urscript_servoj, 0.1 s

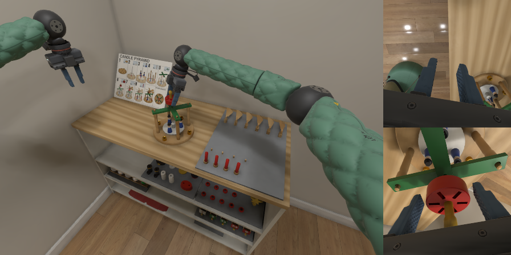R joints 84 3 -82 67 98 -84 -60, 843 262 206, -18 29 -94, -84 -54 0, 76. L joints 87 76 -75 97 91 -102 -97, 716 630 320, 0 0 -100, 88 -47 0, 31. Torso joints 677. Base. Head 11 40. Camera 148 25 645, 75 15 -65, 19 -98 0
servoj([1.4686, 0.0486, -1.4305, 1.1612, 1.7173, -1.4660, -1.0428]) # right
rq_move(79) # right
servoj([1.5250, 1.3306, -1.3039, 1.6900, 1.5801, -1.7854, -1.6998]) # left
rq_move(182) # left
set_torso([0.677])
set_base([0.000, 0.000, 0.0000])
set_head([0.1959, 0.6954])

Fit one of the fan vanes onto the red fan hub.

servoj([1.4706, 0.0503, -1.4291, 1.1639, 1.7178, -1.4678, -1.0410]) # right
servoj([1.5253, 1.3314, -1.3036, 1.6912, 1.5803, -1.7854, -1.6993]) # left
set_base([0.000, 0.000, -0.0004])
